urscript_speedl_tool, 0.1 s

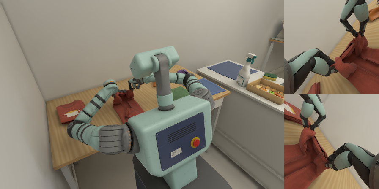R -103 618 1016, -21 96 18, -73 -28 63, 0, tips 13 30 105, 18 42 106, 4 42 107. L -218 618 954, -6 96 27, 22 28 -93, 0, tips 13 -32 104, 18 -42 106, 3 -39 104. Base. Camera 1523, -2 55 84, 100 4 0

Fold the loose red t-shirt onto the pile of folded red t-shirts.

speedl(in_tool([-0.003, 0.002, 0.004, 0.00, 0.00, 0.00]), a=5) # right
rq_move(255) # right
set_thumb([0.000, 0.000, 0.000]) # right
set_index([0.000, 0.000, 0.000]) # right
set_middle([0.000, 0.000, 0.000]) # right
speedl(in_tool([0.001, -0.003, 0.004, 0.00, 0.00, 0.00]), a=5) # left
rq_move(255) # left
set_thumb([0.000, 0.000, 0.000]) # left
set_index([0.000, 0.000, 0.000]) # left
set_middle([0.000, 0.000, 0.000]) # left
set_base([-0.261, 0.013, 0.01])
